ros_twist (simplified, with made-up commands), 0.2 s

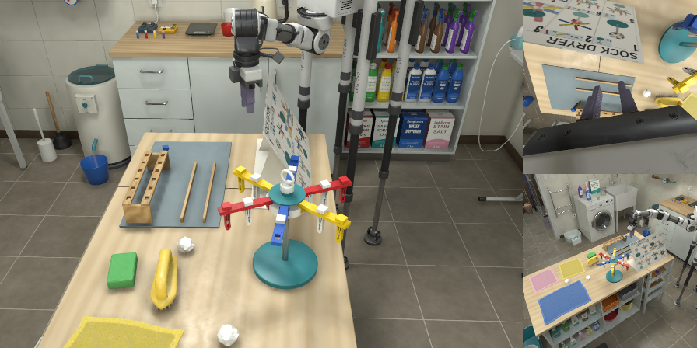R 802 314 1177, 1 0 -100, 32 95 0, 30. Base. Camera 1501 1235 1741, -52 -64 -57, -77 63 -1

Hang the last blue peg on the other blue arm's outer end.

twist: {linear: {x: 0.022, y: -0.057, z: -0.026}, angular: {x: 0.00, y: 0.00, z: -0.26}}
gripper: {position: 0.033}
cmd_vel: {linear: {x: 0.001, y: -0.001}, angular: {z: 0.00}}
